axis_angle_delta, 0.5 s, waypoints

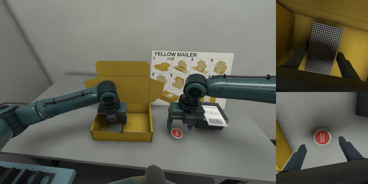R 413 -127 66, 0 1 -100, 10 -100 -1, 77. L 434 153 32, 17 2 -98, 10 -99 0, 73. Base. Head 7 39. Camera 114 10 478, 77 10 -63, 12 -99 0

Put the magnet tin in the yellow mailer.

right position: 0.1 -0.1 -5.0; gripper: 4.6
left position: -0.1 0.9 8.6; rotation: -0.53 0.48 0.70 4.4; gripper: 3.3
base: 0.0 0.0 0.0
